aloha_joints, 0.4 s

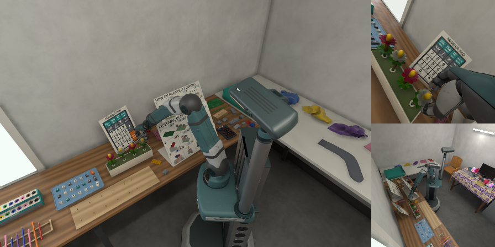R joints 35 22 114 8 0, 517 -304 176, 0 0 -100, 82 -57 0, 42, tips 15 18 124, 24 76 125, 7 76 126. Torso joints 625. Base. Camera 151 690 1192, 6 -75 -66, -100 -6 -3
[0.614, 0.377, 1.984, 0.136, -0.004, 0.44, 0.015, 0.018, 0.124, 0.024, 0.076, 0.125, 0.007, 0.076, 0.126, 0.625, 0.000, 0.000, 0.000]

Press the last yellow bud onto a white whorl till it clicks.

[0.614, 0.246, 2.014, 0.236, -0.004, 0.54, 0.015, 0.013, 0.124, 0.024, 0.080, 0.125, 0.007, 0.080, 0.125, 0.625, 0.000, 0.000, 0.000]
